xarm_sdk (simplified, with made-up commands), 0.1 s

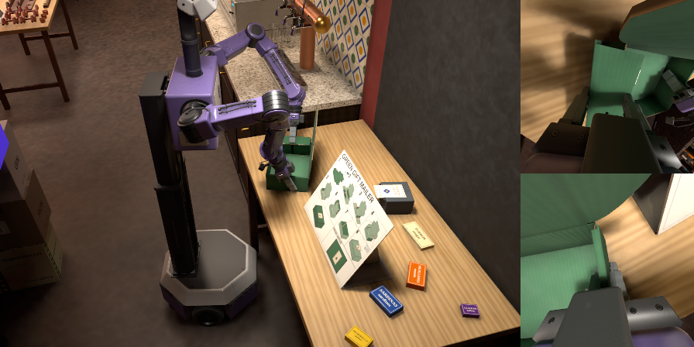R 426 -118 26, 44 -7 -90, -15 -99 0, 14. L 443 156 81, -7 -45 -89, -13 -88 46, 62. Base. Camera 301 -1591 1279, -1 78 -62, 100 -1 -3
right.set_servo_cartesian([426.1, -117.7, 25.5, 179.7, -26.3, -8.5])
right.set_gripper_position(125)
left.set_servo_cartesian([442.8, 156.2, 80.7, 152.8, 0.2, -8.8])
left.set_gripper_position(557)
base.move(0.0, 0.0, 0.0)

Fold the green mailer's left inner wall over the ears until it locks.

right.set_servo_cartesian([427.5, -117.7, 21.0, 179.9, -26.7, -8.4])
right.set_gripper_position(109)
left.set_servo_cartesian([439.6, 130.1, 83.5, 163.8, 0.4, -8.7])
left.set_gripper_position(554)
